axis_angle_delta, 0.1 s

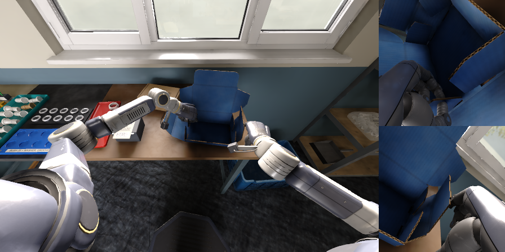R 476 -159 108, 38 0 -93, 93 2 38, 66, tips 15 -9 124, 15 100 126, 6 44 74, -10 40 67, -21 39 60. L 579 95 40, 37 4 -93, -9 100 0, 0, tips 17 -37 107, 19 -51 108, 6 -46 62, -10 -43 56, -22 -42 51. Base. Head 10 50. Camera 108 12 574, 63 11 -77, 17 -99 0

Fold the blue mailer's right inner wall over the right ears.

right position: 0.1 2.7 0.1; rotation: -0.02 -1.00 0.00 2.5; gripper: 6.6; thumb: 0.0 0.0 0.1; index: 0.0 0.2 -0.1; middle: 0.0 0.0 0.0; ring: 0.0 0.0 -0.1; little: 0.0 0.0 0.0
left position: 0.0 0.0 -0.3; rotation: 0.21 0.97 0.12 0.3; thumb: 0.3 -0.9 -0.4; index: 0.3 1.1 -0.9; middle: 0.0 0.0 0.1; ring: 0.0 0.0 0.0; little: 0.0 0.0 0.0
base: 0.0 0.0 0.0
head: -0.1 0.0
